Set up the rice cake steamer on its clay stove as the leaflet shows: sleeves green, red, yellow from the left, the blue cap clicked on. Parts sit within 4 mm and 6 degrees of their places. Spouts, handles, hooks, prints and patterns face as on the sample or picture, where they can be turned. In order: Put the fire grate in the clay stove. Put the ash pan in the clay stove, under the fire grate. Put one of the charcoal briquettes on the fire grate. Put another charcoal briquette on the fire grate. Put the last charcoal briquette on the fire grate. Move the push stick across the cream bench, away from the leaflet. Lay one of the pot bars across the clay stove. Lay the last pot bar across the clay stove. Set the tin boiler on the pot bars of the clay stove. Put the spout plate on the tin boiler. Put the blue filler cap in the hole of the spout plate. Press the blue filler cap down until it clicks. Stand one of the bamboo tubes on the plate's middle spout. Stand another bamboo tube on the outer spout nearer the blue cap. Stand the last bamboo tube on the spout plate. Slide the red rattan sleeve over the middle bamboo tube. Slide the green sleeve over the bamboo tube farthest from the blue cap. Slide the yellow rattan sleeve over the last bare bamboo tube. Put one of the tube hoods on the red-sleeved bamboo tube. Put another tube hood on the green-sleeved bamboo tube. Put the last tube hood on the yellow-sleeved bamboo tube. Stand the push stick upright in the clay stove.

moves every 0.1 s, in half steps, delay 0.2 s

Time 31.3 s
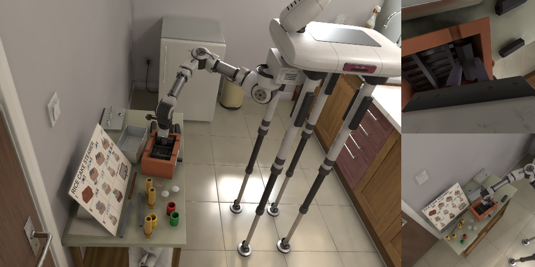C539 R488759551502596527511473596030e522671612

R500510500
R500504500500500500510
R500502500500500500503
hold
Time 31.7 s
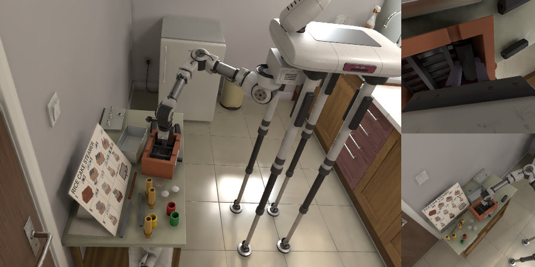C539 R488761551502596527511473596030e522672612

hold
hold
hold
hold
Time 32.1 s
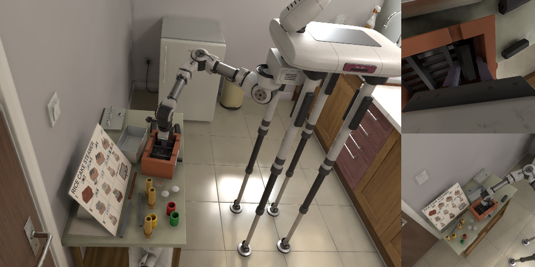C539 R488762551502596527511473596033e522672612

hold
R500496498476500502500
R500492498454500505500
R500492500458500505500
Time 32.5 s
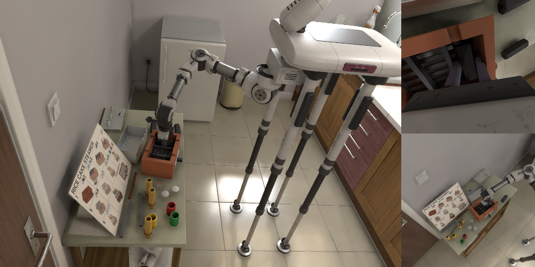C539 R488761551501599517511483598033e523673614

R498496494478498502500e525510540
R499500492492498499500
R500498496498500500500
R500488500
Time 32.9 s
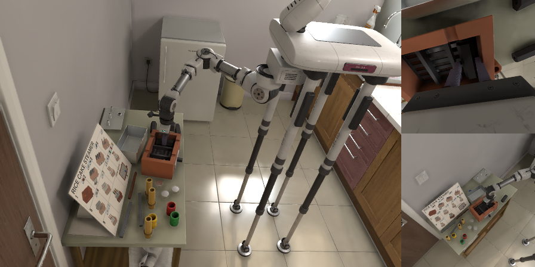C539 R488761550500600502510498599033e530676625

R500474498
R500454494
R502440496e506464500
R509440515502506500500
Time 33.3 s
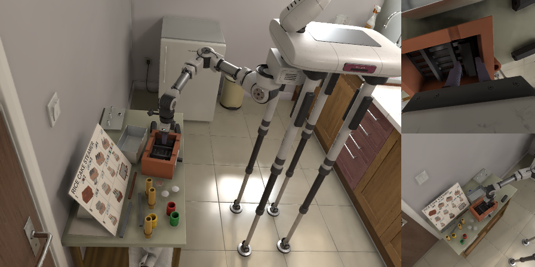C539 R488755549499600502511498599033e530674625

R517454539506514498506
R525476566512532497500
R530494584516546495500e536468533
R530504590521558491500e529470522
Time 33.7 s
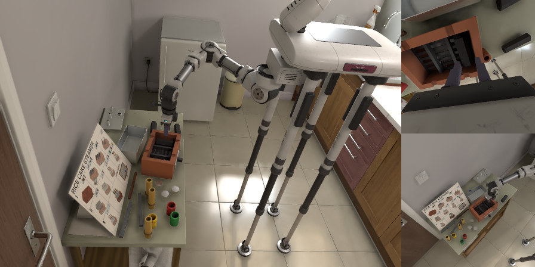C539 R492746559501600507526493596033e535666629

R524510588523564490500e521480515
R518514583521566485500e513492511
R512518581519566483500e509502511
R507526577517566481500e502512506
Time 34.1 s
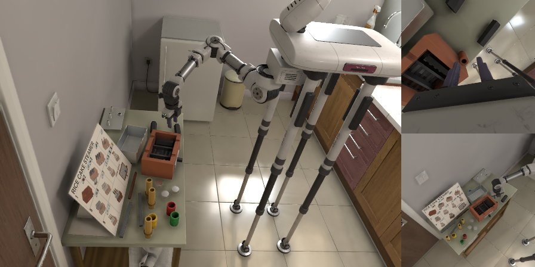C539 R497748577516597518563476574039e540662633

R503534568515564479500e496524504
R500544560514564477500e492534501
R501554550512562479500
R501564536507552482500
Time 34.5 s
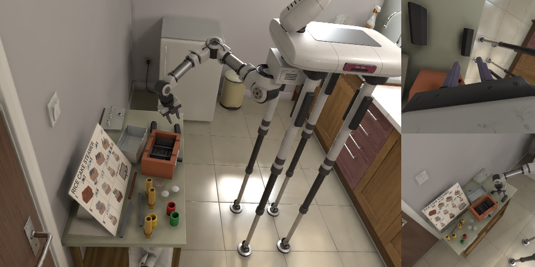C539 R497754589536592516583461540039e540666634

R504566524505538486500
R507556513503520492500
R508538505500508496500
R504518500
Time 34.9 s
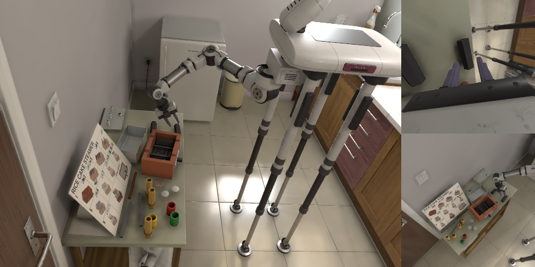C539 R498767595549587508586451514039e538677635

R502506502
hold
R500500500
R500500500
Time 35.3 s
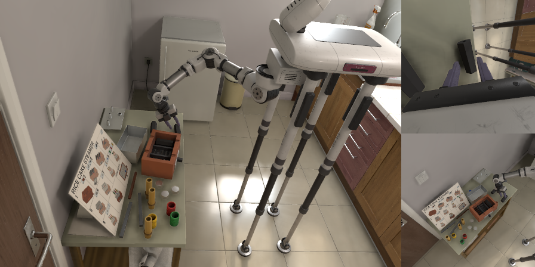C539 R499769595549587507586450513039e538679635

R504508500
R510516501
R514522501e502504502
R514524501500500502500
R510520501
